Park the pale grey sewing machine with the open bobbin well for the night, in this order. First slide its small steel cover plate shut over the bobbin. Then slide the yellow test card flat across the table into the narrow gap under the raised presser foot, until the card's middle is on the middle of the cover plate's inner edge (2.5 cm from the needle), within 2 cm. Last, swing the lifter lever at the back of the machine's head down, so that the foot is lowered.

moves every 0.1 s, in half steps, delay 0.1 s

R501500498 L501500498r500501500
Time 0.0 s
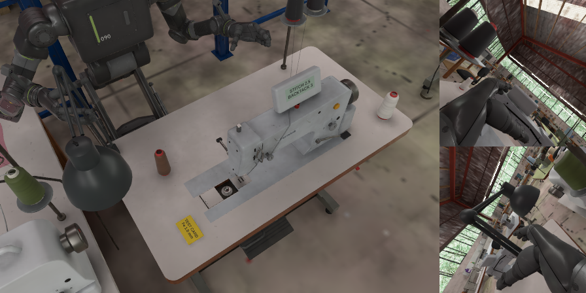C554 R403676422596492527528513405096t515488623i521606624m504606625r487607622l472604602e304731467 L520691496501494400405530497096t515512623i521394624m504394625r487393622l472396602e451743591

R495496497 L494500484505504496500t500494501i500506501m500506500r500506500l500504502
R483488493502500501500 L480502462513508487500t500489501i500511501m500512500r500512500l500509504
R472482488502500504500 L467500441521514480500t500488501i500512501m500512500r500512500
R466478486502500508500 L459502429525518478500t500492500m500506500r500506500l500504502
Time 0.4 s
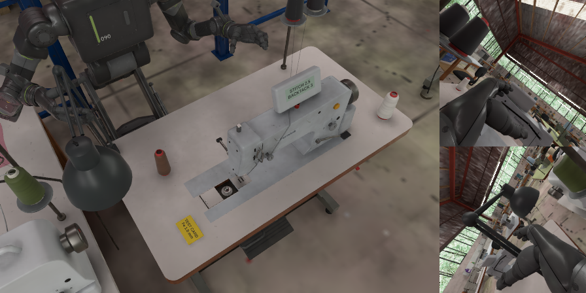C554 R400674421596492527528514405096t515488623i521606624m504606625r487607622l472604602e302729467 L516691490496502400407537505081t515502624i521405626m504405625r487405622l472404606e455743590

R461474486502500511500 L454502422527518475500t500487501i500506501m500503500r500505500l501505502
R463472487504500515500 L450504420527518475500t500498500i500501500m500503500r500503500l501505502
R463472487505500518500 L449502419527518475500t500499500i500502499m500505500r500504500
R464470485507500522500 L449504419527518475500i500501499r500502500l500501501
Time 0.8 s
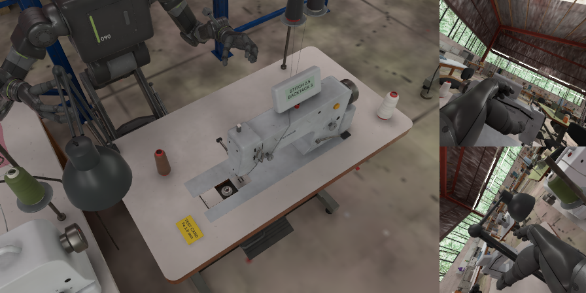C554 R392669419596501526526519405096t515488623i521606624m504606625r487607622l472604602e296721462 L505693474485522404416550524070t515495625i521410626m504409625r488409622l473409608e468743583

R464470485506500526500 L447506418528518473500t500488500i500504500m500503500
R466470486507500529500 L448508416528516473500t501473497i500511500m500506499
R473476489506498526500 L448508416528516473500t500503500i500499500m500499500
R482482490506498519500 L449510415526516472500i500496500m500498500
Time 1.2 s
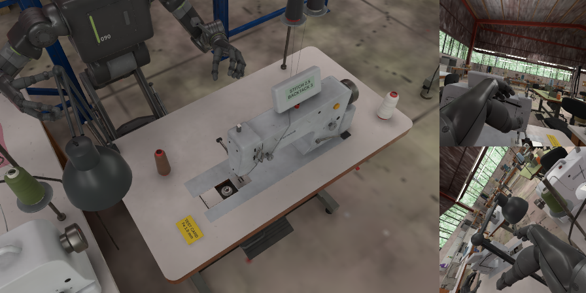C554 R385664417595517527522528406096t515488623i521606624m504606625r487607622l472604602e290708456 L494695458481543412430558543048t516479624i521417626m504414625r488410622l473409608e480742569

R492488494504500512500 L450512413526516472500
R497494498 L452514414525516474500
L456516415525514474500
L458520413526514472500
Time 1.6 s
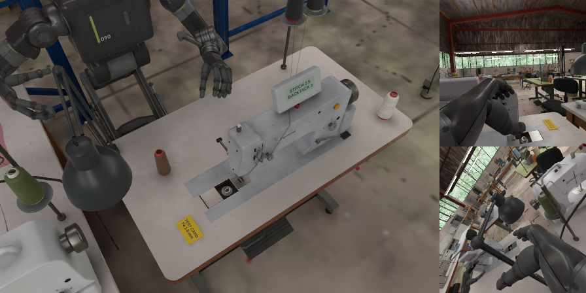C554 R383663416594522527520531407096t515488623i521606624m504606625r487607622l472604602e288704454 L484699441482561423448560560068t515495625i521412626m504411625r488410622l473409608e489738550

L462522411527514470500
L466524411526514472500
L473528412526512472500
L479532410526512472500
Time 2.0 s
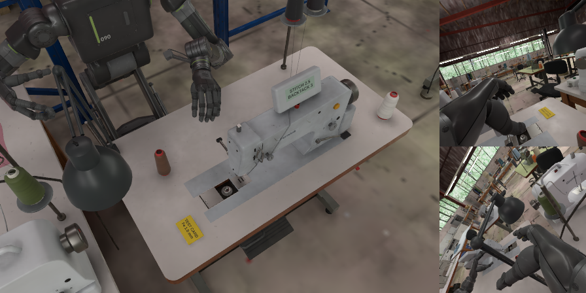C554 R383663416594522527520531407096t515488623i521606624m504606625r487607622l472604602e288704454 L478705423490578438466556576068t515495625i521412626m504411625r488410622l473409608e492731531

L483534411525510471500
L488538412525510471500
L491542409525510471500
L496544410525510471500
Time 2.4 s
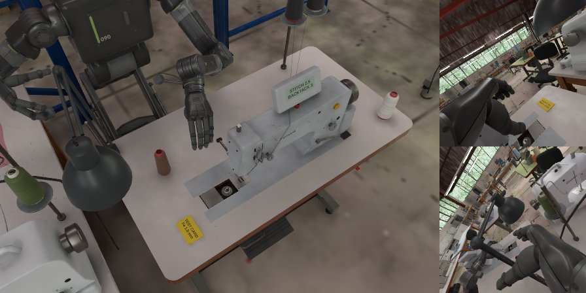C554 R383663416594522527520531407096t515488623i521606624m504606625r487607622l472604602e288704454 L475713406504588454482546587068t515495625i521412626m504411625r488410622l473409608e492721514

L500548408526508469500
L501550409525508471500
L505556407523508470500
L508562406523508470500e449432419
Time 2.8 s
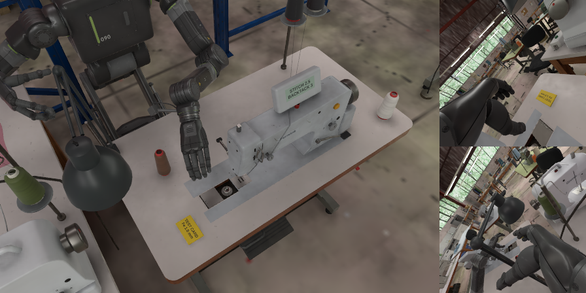C554 R383663415594522527520531407096t515488623i521606624m504606625r487607622l472604602e288704454 L477724387521593470496532595069t515495625i521412626m504411625r488410622l473409608e485710498

L510558422520506475500e452430429
L509546444514504480500e459438446
L507530471505502489500e474464470
L502512489
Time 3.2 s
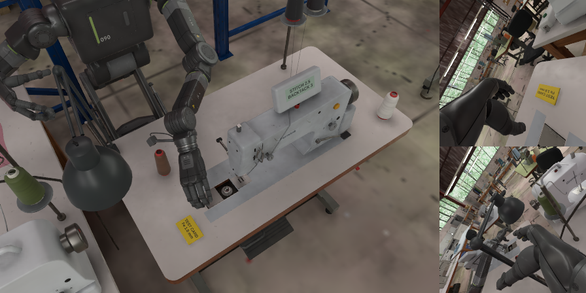C554 R383663415594522527520531407096t515488623i521606624m504606625r487607622l472604602e288704454 L479734375535592479503521598069t515495625i521412626m504411625r488410622l473409608e477698487

hold
hold
L499498502500500500500
hold
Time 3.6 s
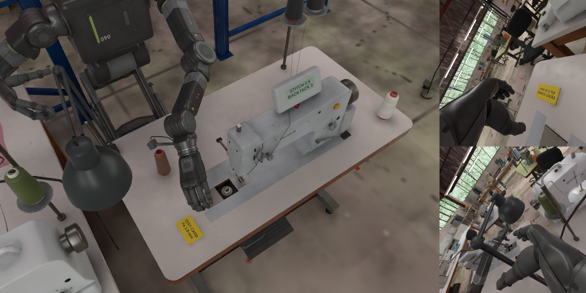C554 R383663415594522527520531407096t515488623i521606624m504606625r487607622l472604602e288704454 L479734375535591479503521598069t515495625i521412626m504411625r488410622l473409608e477698486

hold
L501498503
hold
R503496507 L502496504
R503494507 L501496506
L501496506
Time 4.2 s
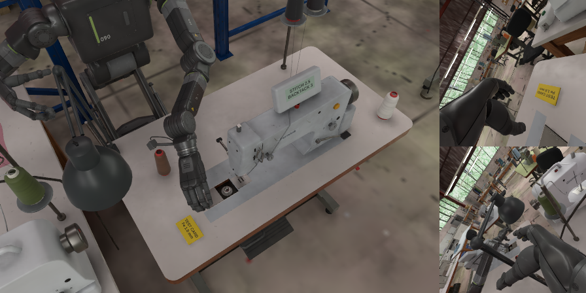C554 R383663416594522527520531407096t515488623i521606624m504606625r487607622l472604602e288704454 L479734375535591479503521598069t515495625i521412626m504411625r488410622l473409608e477698487

hold
hold
hold
R501502503 L501502503
R502516501e509528494 L501516503e491532496
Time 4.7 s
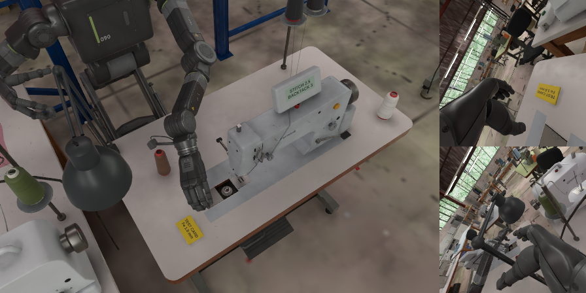C554 R384663416594522527520531407096t515488623i521606624m504606625r487607622l472604602e288704454 L479734375535591479503521598069t515495625i521412626m504411625r488410622l473409608e477698487

R503534502e515550489 L501536503502500501500e489564495
R503550499e519568486 L501556503e489586495
R503556499502500501500e521574490 L501560498e491586496
R502554501e520572492 L500556500e492580494
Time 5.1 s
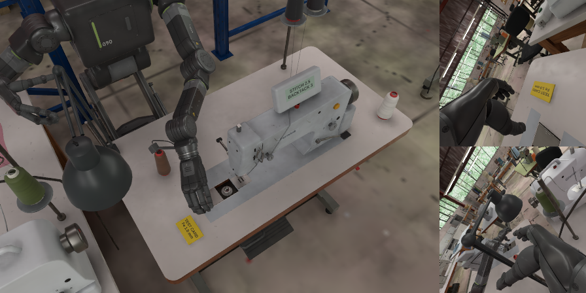C554 R384671415594522527520531407096t515488623i521606624m504606625r487607622l472604602e292716452 L479743376534592480503520598069t515495625i521412626m504411625r488410622l473409608e475713486

R502546504e517564490 L499546502e496576495
R499538504e512558489 L501536503e499572494
R500534507e512554486 L501532503e496572492
R498524506498498499500e511546481 L502520504e497568491
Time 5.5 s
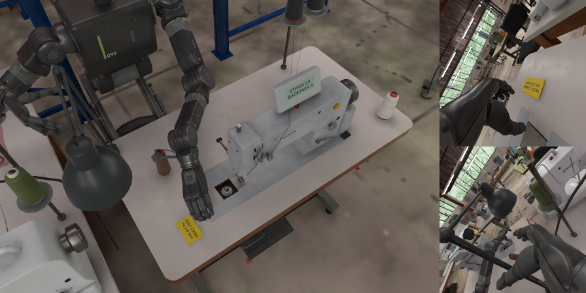C554 R384681415594522527520532407096t515488623i521606624m504606625r487607622l472604602e294728450 L479753375534592480503520598069t515495625i521412626m504411625r488410622l473409608e475728485

R498506506e507526486 L501500503498500499500e493542493
R499496504498500499500
hold
L499500504
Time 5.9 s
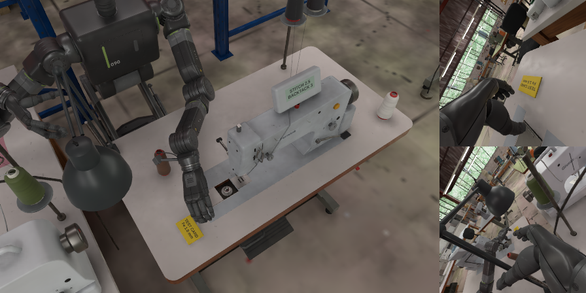C554 R384682416594522527520530407096t515488623i521606624m504606625r487607622l472604602e295731447 L479753375535591479504521598069t515495625i521412626m504411625r488410622l473409608e474734484

hold
hold
L502502501
L502504504
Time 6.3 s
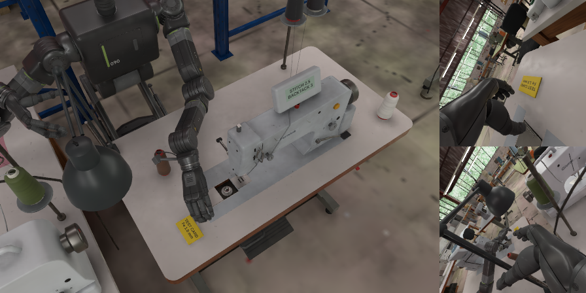C554 R384683416594521527520531407096t515488623i521606624m504606625r487607622l472604602e295731448 L479754375535592479503521598069t515495625i521412626m504411625r488410622l473409608e474734484

L504506505e512498503
L504508505e517494504
L505508503e515494503
L502510504e511496502
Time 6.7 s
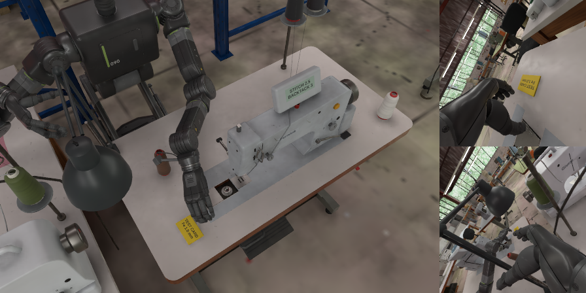C554 R384683416594521527520531407096t515488623i521606624m504606625r487607622l472604602e295731448 L480755376535591479504521598069t515495625i521412626m504411625r488410622l473409608e477733485

L501512503e509496501
L501510503e507496500
L501510503e507496500
L501498503e498498499
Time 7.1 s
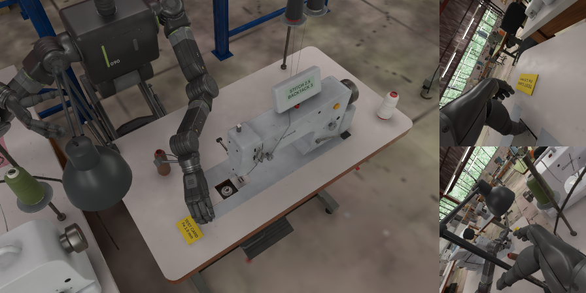C554 R383683416594521527520531407096t515488623i521606624m504606625r487607622l472604602e295731448 L480758376535591479504521598068t514495625i521412626m504411625r488410622l473409608e478732485

Lt501500499
L502496501
hold
hold
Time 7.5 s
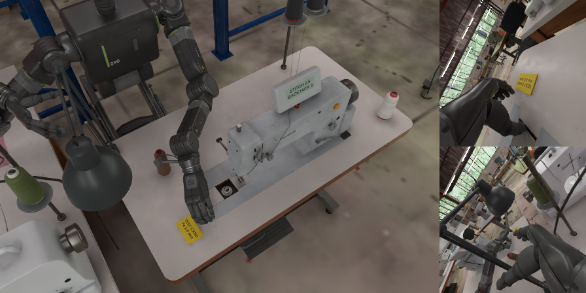C554 R384683416594521527520531407096t515488623i521606624m504606625r487607622l472604602e295731448 L480757376535592479503521598068t515495624i521412626m504411625r488410622l473409608e478732485

hold
Lt500500501
L504500505
L507502507e512498503
L515500513e526494508
L526500518e531498514
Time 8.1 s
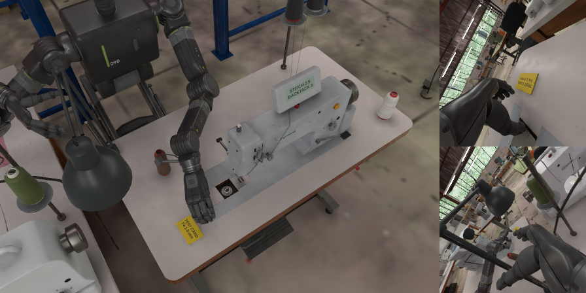C554 R383683416594521527520531407096t515488623i521606624m504606625r487607622l472604602e295731448 L480758376535591479504521598068t514495625i521412626m504411625r488410622l473409608e481732486

L535500524
L536500525t501501499
L535500524
L530500520
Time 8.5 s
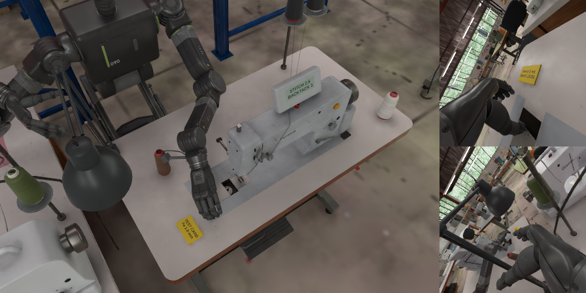C554 R384683416594521527520531407096t515488623i521606624m504606625r487607622l472604602e295731448 L487758380535591479503521598068t515495624i521412626m504411625r488410622l473409608e486733490

L522500517
L517500514t500502500
L512500511
L512500508
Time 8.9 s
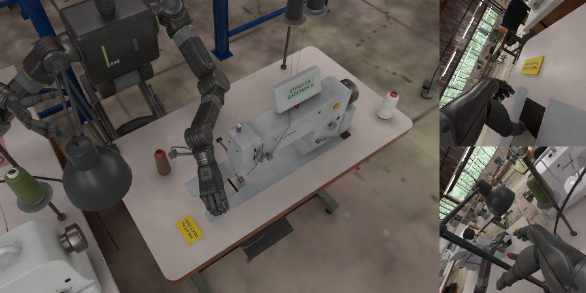C554 R384683416594521527520531407096t515488623i521606624m504606625r487607622l472604602e295731448 L491758383535591479504521598068t515494624i521412626m504411625r488410622l473409608e489734493

L512500508t501502501
L510500510
L510502510
L512502508t497505500
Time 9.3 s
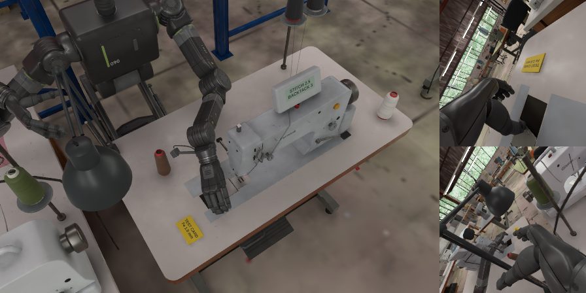C554 R383683416594521527520531407096t515488623i521606624m504606625r487607622l472604602e295731448 L492757384534592479504521598065t518492625i521412626m504411625r488410622l473409608e490735494

Lt496507499
Lt495508499
Lt494509499
Lt494509499
Lt493510499
L503492502498504499500
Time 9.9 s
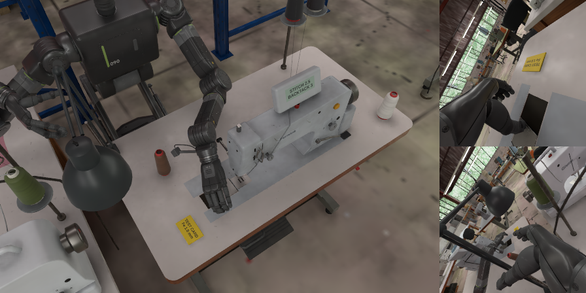C554 R383683416594521527520531407096t515488623i521606624m504606625r487607622l472604602e295731448 L493757384534592479503521598065t517492625i521412626m504411625r488410622l473409608e490734494

L497470498499510497500t493510499
L482452490499520494500t500501500
L468458483500530490500t503496500
L460480480499538487500t504494501
